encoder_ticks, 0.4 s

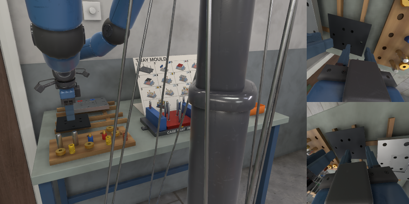R joints 9 25 55 9 -91 -52, 526 -252 82, -17 18 -97, 65 -72 -25, 47. L joints -46 21 61 0 -68 -91, 447 -165 85, 16 -17 -97, -66 71 -24, 46. Torso joints 845. Base. Camera -135 443 384, 34 -89 -31, -94 -35 -1
2150,2328,2670,2148,1017,1456,47,1525,2289,2738,2050,1274,1014,46,845,0,0,2048

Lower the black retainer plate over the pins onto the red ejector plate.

2150,2328,2670,2148,1017,1456,47,1525,2289,2731,2052,1286,1007,46,845,0,0,2048
